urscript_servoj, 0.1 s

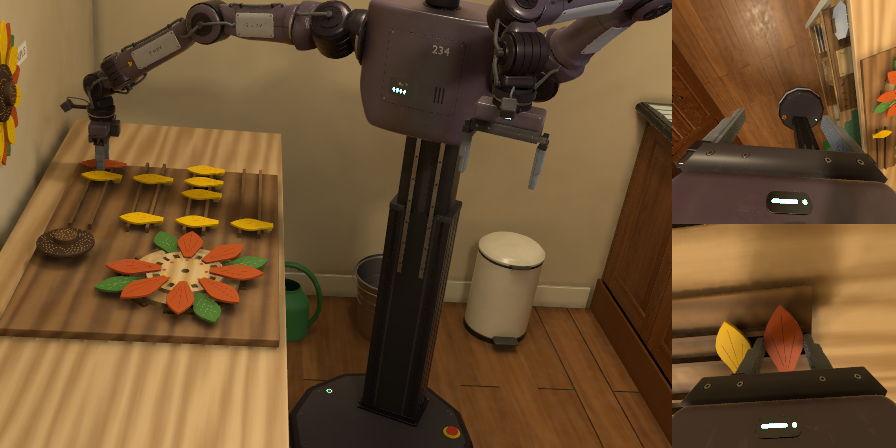R joints 45 86 -130 36 -7 51 -29, 112 -819 47, 0 0 -100, -90 -43 0, 54. L joints -27 144 43 106 -77 45 143, 454 235 422, 0 0 -100, 0 -100 0, 110. Torso joints 860. Base. Camera 1788 412 980, -84 -29 -46, -37 92 10
servoj([0.7840, 1.5003, -2.2713, 0.6216, -0.1248, 0.8926, -0.4977]) # right
rq_move(129) # right
servoj([-0.4631, 2.5056, 0.7449, 1.8422, -1.3404, 0.7774, 2.5006]) # left
rq_move(0) # left
set_torso([0.860])
set_base([0.000, 0.000, 0.0000])

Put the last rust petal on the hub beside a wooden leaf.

servoj([0.8738, 1.5195, -2.2971, 0.6358, -0.2253, 0.8862, -0.5877]) # right
rq_move(155) # right
set_base([0.000, 0.000, 0.0001])
